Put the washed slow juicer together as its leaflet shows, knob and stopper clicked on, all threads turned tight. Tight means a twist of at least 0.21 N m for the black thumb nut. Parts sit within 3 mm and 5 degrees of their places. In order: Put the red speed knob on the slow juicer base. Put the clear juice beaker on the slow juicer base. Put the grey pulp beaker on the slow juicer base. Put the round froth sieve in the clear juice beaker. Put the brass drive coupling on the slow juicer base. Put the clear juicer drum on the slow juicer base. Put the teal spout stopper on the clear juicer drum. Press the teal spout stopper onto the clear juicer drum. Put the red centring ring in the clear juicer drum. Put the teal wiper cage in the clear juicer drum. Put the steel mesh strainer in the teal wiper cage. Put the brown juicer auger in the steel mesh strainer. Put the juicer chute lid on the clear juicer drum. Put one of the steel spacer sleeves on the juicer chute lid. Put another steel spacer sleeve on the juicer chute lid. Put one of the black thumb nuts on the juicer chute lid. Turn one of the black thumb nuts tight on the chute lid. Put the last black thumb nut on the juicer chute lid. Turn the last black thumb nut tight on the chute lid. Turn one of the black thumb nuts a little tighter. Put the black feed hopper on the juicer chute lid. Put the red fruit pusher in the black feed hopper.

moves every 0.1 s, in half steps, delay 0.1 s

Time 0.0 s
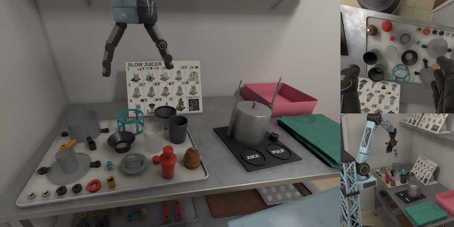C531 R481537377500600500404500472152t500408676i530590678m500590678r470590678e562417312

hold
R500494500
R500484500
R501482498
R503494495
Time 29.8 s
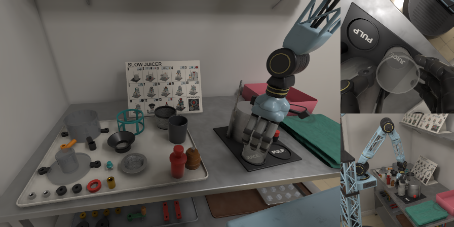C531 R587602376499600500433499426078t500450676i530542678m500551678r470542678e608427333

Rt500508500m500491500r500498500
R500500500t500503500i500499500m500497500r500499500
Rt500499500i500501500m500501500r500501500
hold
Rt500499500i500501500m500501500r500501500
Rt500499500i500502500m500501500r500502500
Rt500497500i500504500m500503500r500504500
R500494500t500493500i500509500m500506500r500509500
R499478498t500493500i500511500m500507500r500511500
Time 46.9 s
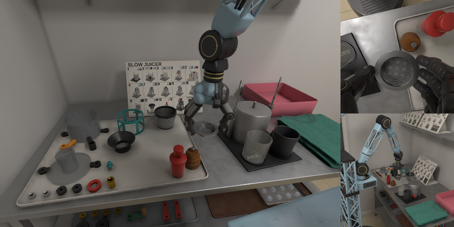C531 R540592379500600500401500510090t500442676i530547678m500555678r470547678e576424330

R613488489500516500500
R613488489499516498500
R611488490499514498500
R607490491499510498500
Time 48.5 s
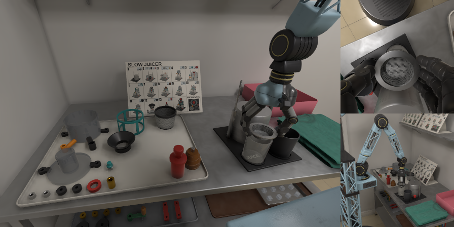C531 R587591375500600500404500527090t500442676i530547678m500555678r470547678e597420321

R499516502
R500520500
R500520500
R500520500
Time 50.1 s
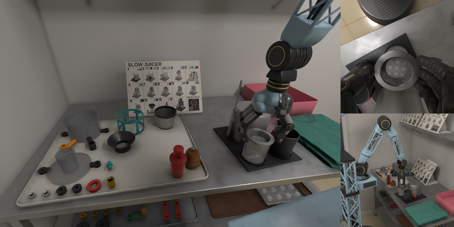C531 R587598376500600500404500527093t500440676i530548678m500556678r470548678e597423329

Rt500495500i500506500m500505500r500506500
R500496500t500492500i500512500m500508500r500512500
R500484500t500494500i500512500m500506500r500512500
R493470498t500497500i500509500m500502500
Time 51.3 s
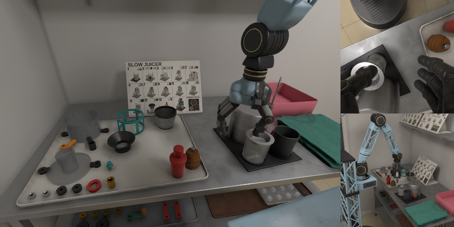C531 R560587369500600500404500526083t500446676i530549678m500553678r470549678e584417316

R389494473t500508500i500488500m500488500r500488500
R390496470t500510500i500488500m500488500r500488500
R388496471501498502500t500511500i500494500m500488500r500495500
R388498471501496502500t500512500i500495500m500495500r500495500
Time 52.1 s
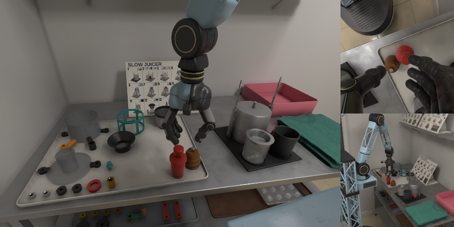C531 R515585357501600500403501524043t500465676i530530678m500531678r470530678e564419317

R390512470501498502500t500503500m500499500r500499500
R391516472501498502500t500505500i500499500m500499500r500498500
R391522472t500501500i500501500m500501500r500501500
R393526474501498502500r500501500
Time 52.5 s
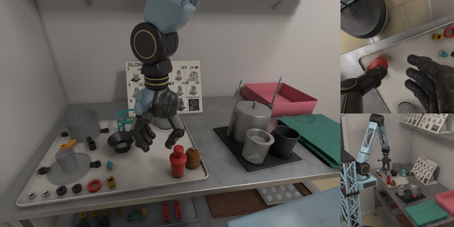C531 R493588351500600500403500523038t500468675i530529678m500529678r470529678e551423320

R395532473501496502500m500501500
R397540473
R404552475
R415560478
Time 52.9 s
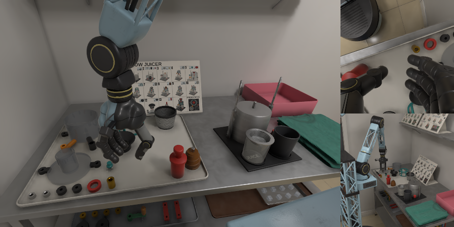C531 R471594346500600500402501521038t500468675i530529678m500530678r470529678e535431323

R439562484
R462558490
R484546496
R495530497
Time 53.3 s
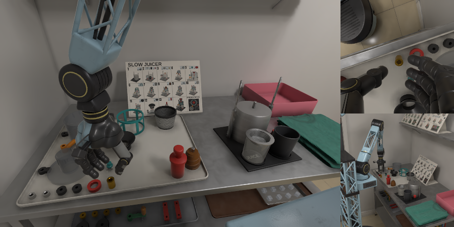C531 R458607342501600500402501521038t500468675i530530678m500530678r470530678e521442326

R500514500
hold
hold
R501502502
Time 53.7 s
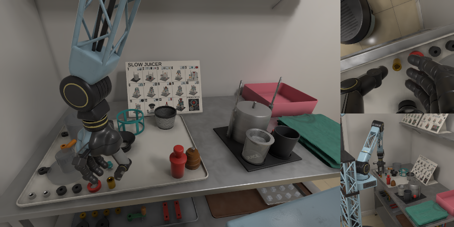C531 R457611342500600500402500521038t500468675i530530678m500530678r470530678e518444326

R502512501
R503524503
R502534501
R500538500t500501500i500498500m500498500r500498500
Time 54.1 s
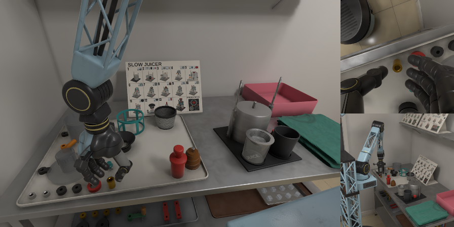C531 R457614343500600500402500521038t500468675i530530678m500530678r470530678e517445327

R500532500t500504500i500495500m500495500r500495500
R500522500t500508500i500492500m500491500r500492500
Rt500510500i500490500m500489500r500490500
R500502500500500500500t500509500i500495500m500495500r500495500
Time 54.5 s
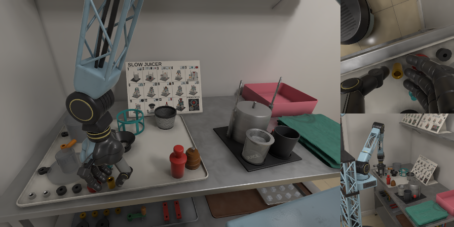C531 R457620343500600500402500521027t500473675i530524678m500524678r470524678e513449329

Rt500504500i500495500m500499500r500495500
Rt500501499i500499499m500498499r500499499
Rt500504498i500496499m500494498r500498499
Rt500508497i500495498m500492498r500496499
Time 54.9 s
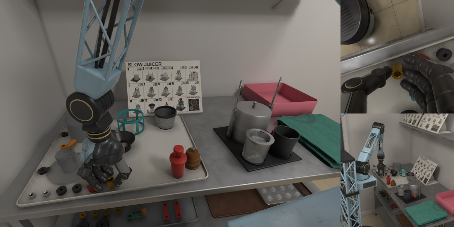C531 R457620343500600500402500521021t500477675i530520678m500521678r470518678e513450329

Rt500510497i500494498m500492498r500496499
Ri500494498r500496499
Ri500494498m500490497
R502492499i500494498
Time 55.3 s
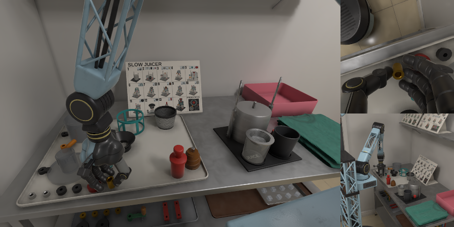C531 R457620343500600500402500521018t500480675i530519678m500521679r470514676e513450329

R502480499t500508497m500488496
R506462500r500499500
R512444507t500504499i500500501m500490497r500501500e544466500
R530430517t500503499i500501501m500491497
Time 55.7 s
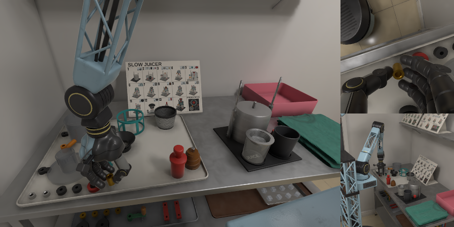C531 R458615343500600500402500521018t500480675i530513676m500521679r470514676e515447328

R553422527t500504499m500490497
R572422534t500506498i500499500r500499500
R582428540t500507498m500489497
R585434543t500509497i500498499m500489496r500498500
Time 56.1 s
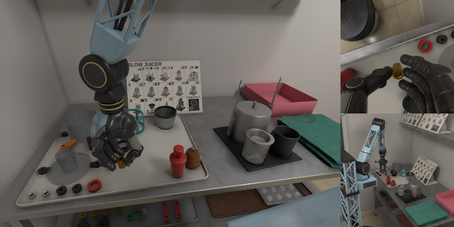C531 R469599348499600500402499521018t500479675i530514677m500521679r470514676e530437327

R588440546
R590442546m500488496r500498500
R590444548i500499500m500487496
R591446545
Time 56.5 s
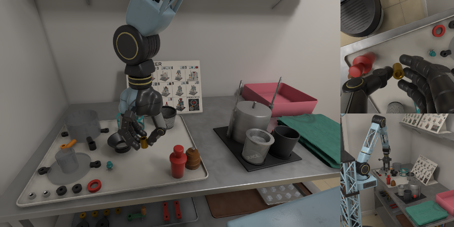C531 R487587357499600500402499521018t500480675i530513676m500521679r470512676e548427325

R591446545
R592446547
R590446548
R592448547t500507498
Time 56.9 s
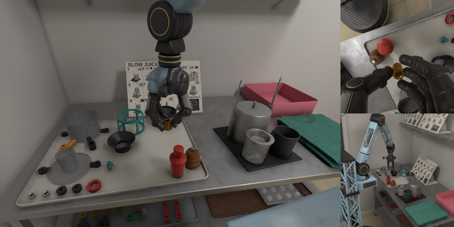C531 R505576367499600500402499521018t500480675i530512676m500521679r470512676e563420319

R594448547r500501500
R594450547t500506498
R592450547i500501500m500488496
R592452547t500506498
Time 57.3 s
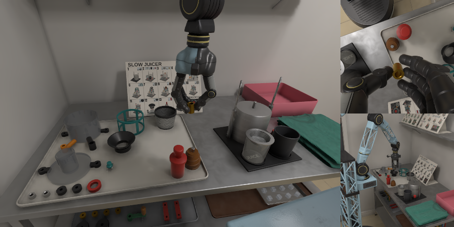C531 R524566376499600500402499521018t500480675i530512676m500521679r470512676e574416312

R594454548
R595454550
R594456548
R596458548
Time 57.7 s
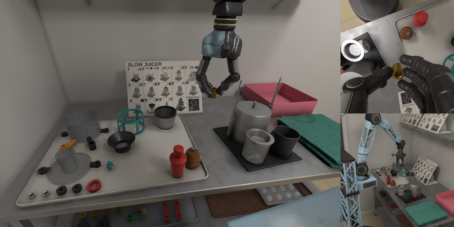C531 R543556386499600500402499521018t500480675i530513676m500521679r470512676e581413306

R599462549
R599466549
R599470551
R599476551
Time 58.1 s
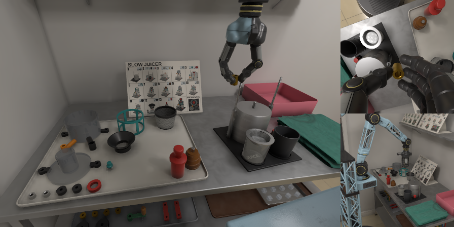C531 R563549396499600500402499521018t500480675i530513676m500521679r470512676e586413304

R601486551
R599506551
R592532547
R575562539
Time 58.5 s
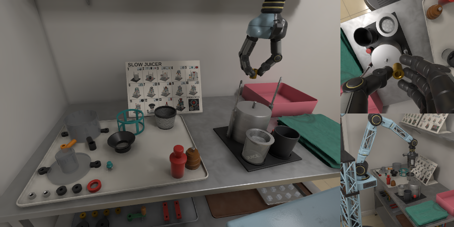C531 R583548406499600500402499521018t500480675i530513676m500521679r470512676e591414309

R554586529
R531592516
R514584506
R504564501
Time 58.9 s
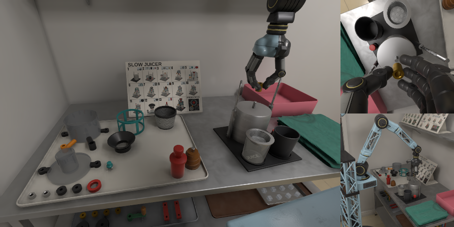C531 R593564411499600499402499521018t500480675i530513676m500521679r470512676e597420322

R499544498
R498526499
hold
hold
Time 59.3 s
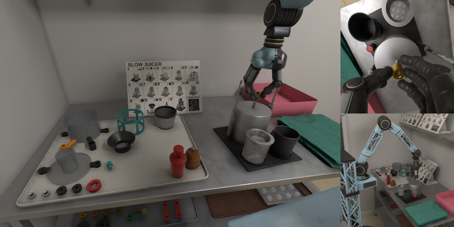C531 R593573411500600500402500521018t500480675i530513676m500521679r470512676e598423328

hold
hold
R502510499504498505500
R504518499505498509500
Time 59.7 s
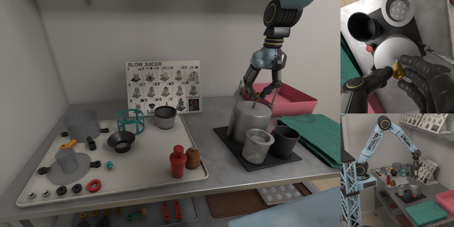C531 R593573411500600500402500521018t500480675i530513676m500521679r470512676e598423328

R506524498
R502526499501500504500
R500530500
R500528500
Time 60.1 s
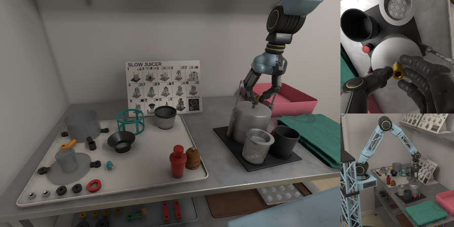C531 R594578411495600502402495520018t500480675i530513676m500521679r470512676e601425330

R500522500
R500518500
hold
hold
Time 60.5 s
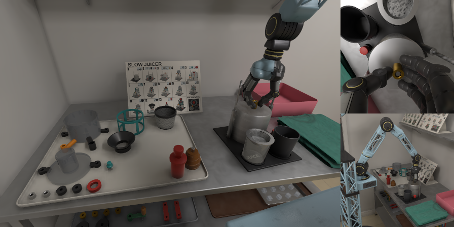C531 R594582411495600502402495520018t500480675i530513676m500521679r470512676e602427333

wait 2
Rt500503499m500493498
Rt500499500m500499500
Ri500501500m500501500r500501500
hold
Rt500499500i500502500m500501500r500502500
Ri500502500m500501500r500502500
Rt500494500i500506500m500505499r500506500
R500494500t500492500i500510501m500506499r500511501
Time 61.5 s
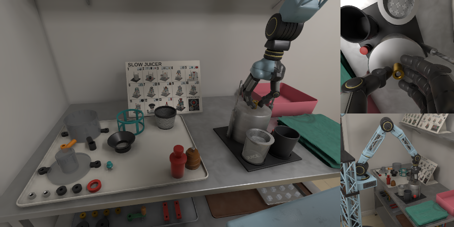C531 R594582411495600502402495520022t500478676i530514676m500523679r470514676e602427333

R500478500t500494500i500510501m500504499r500511501
R500456500i500507501r500508501
R499430498i500504501m500499500r500504501
R498408499
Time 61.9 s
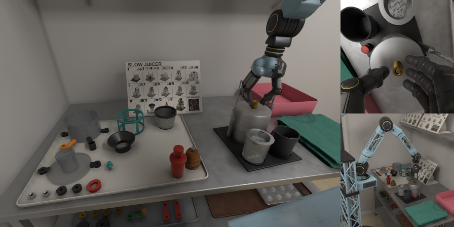C531 R594578411495600502402495520033t500471676i530525677m500528678r470525677e601425330

R494392500
R482388501
R457396502498502501500i500501500
R430414501
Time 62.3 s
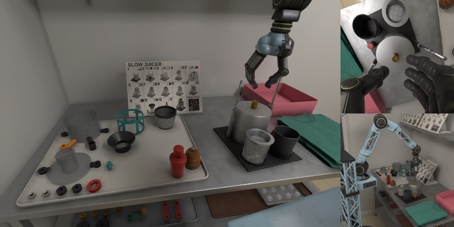C531 R593558411495600503402495520033t500471676i530526678m500527678r470527678e598418318

R404446500498504499500
R390478499
R382506502500504500500
R382520502500506500500
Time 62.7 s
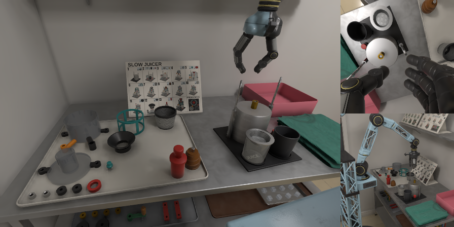C531 R575545411496600502403496522033t500471676i530527678m500527678r470527678e591416312

R384530499500506500500
R384532501500506500500
R384536501e471520543
R386534501500504500500t500497500i500503500m500503500r500503500e469522544
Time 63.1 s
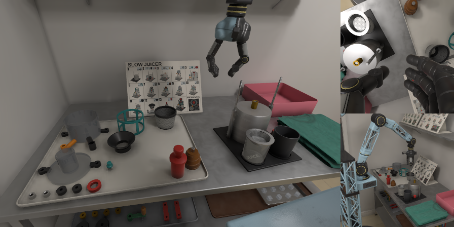C531 R552551412497600502404496526033t500471676i530527678m500527678r470527678e585418318

R386534501500506500500t500494500i500506500m500506500r500506500
R386534501500506500500t500491500i500509500m500509500r500509500
R384534501500506500500t500489500i500511500m500511500r500511500
R386534501500506500500t500488500i500511500m500511500r500512500
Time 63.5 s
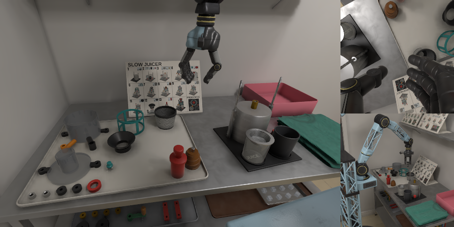C531 R528558412498600501405497530043t500466676i530532678m500532678r470532678e577423328

R386534501t500488500i500511500m500512500r500512500
R385534499500504500500t500487500i500512500m500512500r500512500
R385534499500506500500t500487500i500512500m500512500r500511500
R384534501t500487500i500512500m500511500r500511500
